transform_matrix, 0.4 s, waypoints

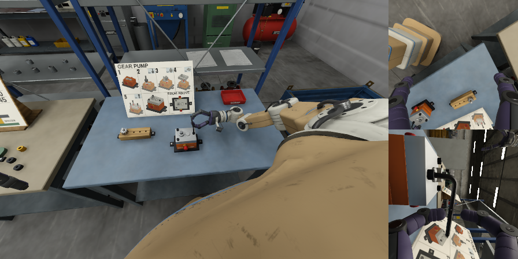R 433 -276 120, 40 92 3, -3 -2 100, 21, tips 0 -19 130, 0 18 131. L 398 234 331, 1 0 -100, 87 50 1, 126, tips 0 75 146, 0 -74 147. Base. Head -35 52. Camera 78 -45 600, 50 -35 -79, -58 -82 0
right matrix: -0.917 -0.026 0.399 0.433 0.399 -0.021 0.917 -0.276 -0.016 0.999 0.030 0.120; gripper: 0.021; thumb: 0.000 -0.019 0.130; index: 0.000 0.018 0.131
left matrix: -0.497 0.868 0.005 0.398 0.868 0.497 0.002 0.234 -0.001 0.006 -1.000 0.331; gripper: 0.126; thumb: 0.000 0.075 0.146; index: 0.000 -0.074 0.147
base: 0.000 0.000 0.000
head: -0.617 0.911

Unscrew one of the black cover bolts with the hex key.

right matrix: -0.917 -0.026 0.399 0.417 0.400 -0.021 0.916 -0.311 -0.015 0.999 0.030 0.131; gripper: 0.020
left matrix: -0.497 0.868 0.005 0.398 0.868 0.497 0.001 0.234 -0.002 0.005 -1.000 0.331
base: 0.000 0.000 -0.001
